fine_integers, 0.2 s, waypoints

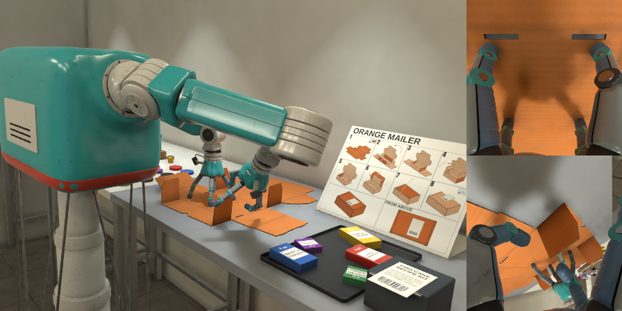R 350 -235 82, 1 55 -83, -1 83 55, 46, tips 0 -30 111, 96 0 108, 0 30 111, -96 0 109. L 452 -10 12, 0 0 -100, 70 71 0, 126, tips 0 73 123, 72 0 123, 0 -73 123, -73 0 123. Base. Camera -454 -991 448, 70 68 -21, 71 -71 4
35016,-23466,8236,-146,30013,9004,4585,0,-2958,11136,9633,0,10827,0,2967,11110,-9585,0,10873,45203,-983,1241,-11940,-29048,12,12610,0,7277,12277,7244,0,12316,0,-7254,12343,-7289,0,12315,0,0,0

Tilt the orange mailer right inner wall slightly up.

39971,-29515,5791,-103,30760,6237,4676,0,-2967,11161,9616,0,10800,0,2993,11070,-9554,0,10952,45176,-869,88,-11789,-29015,-46,11750,0,7040,12367,6545,0,12626,0,-6220,12707,-7096,0,12389,-2,0,-1
